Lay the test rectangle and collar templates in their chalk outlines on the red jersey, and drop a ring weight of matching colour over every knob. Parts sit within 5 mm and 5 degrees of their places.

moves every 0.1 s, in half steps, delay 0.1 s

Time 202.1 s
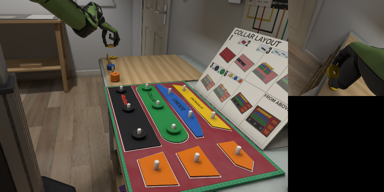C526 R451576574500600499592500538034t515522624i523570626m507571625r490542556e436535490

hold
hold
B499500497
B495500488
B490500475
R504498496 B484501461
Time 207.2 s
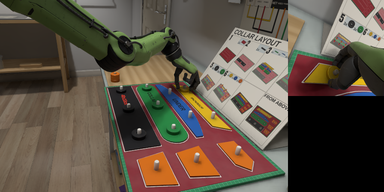C526 R546589457499600500599501487038t515519625i524572626m507573626r490542556e481538397

R500500500r500499505
Rr500499506
Ri500501500r500499506
Rt501500500r500499505
R500490500500502500500r500499504
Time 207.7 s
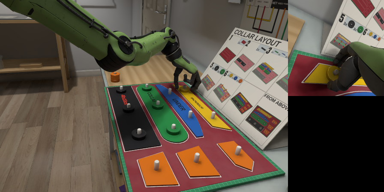C526 R546589457499600500599501487049t515515625i524578626m507578626r490541562e481538397

R500476500500506500500t500501500
R497456497500512500500
R496436488500520500500
R491438476500526500500
R488460466500532500500
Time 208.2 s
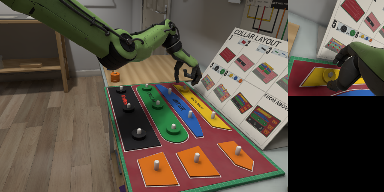C526 R546580456499600500598501479048t515515625i524578626m507579626r490540566e483536397

R487484462500534500500
R487496462500534500500
R489500468500530500500
R491500476498522501500
R495500484498514501500
